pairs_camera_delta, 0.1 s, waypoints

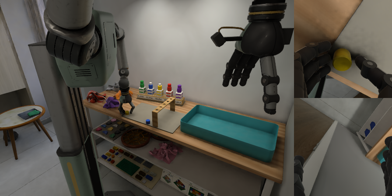R 234 -16 398, 5 91 41, 0 -41 91, 126, tips 0 -75 145, 23 74 147, 0 74 147, -23 74 147. L -154 108 1350, 5 91 41, 100 -1 -10, 40, tips 0 29 145, 23 -28 146, 0 -28 147, -23 -28 147. Base. Camera 670, -5 -91 -41

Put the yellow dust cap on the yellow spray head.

R: position x=+1 y=+0 z=+0 rotation rx=+0.0 ry=+0.0 rz=-0.1 | L: position x=+0 y=-1 z=+0 rotation rx=-0.3 ry=-0.2 rz=+0.5 grip=-4 thumb thumb_x=+0 thumb_y=-3 thumb_z=+0 index index_x=+0 index_y=+3 index_z=+0 middle middle_x=+0 middle_y=+3 middle_z=+0 ring ring_x=+0 ring_y=+3 ring_z=+0 | base forward=+0 left=+0 turn_left=+0.0
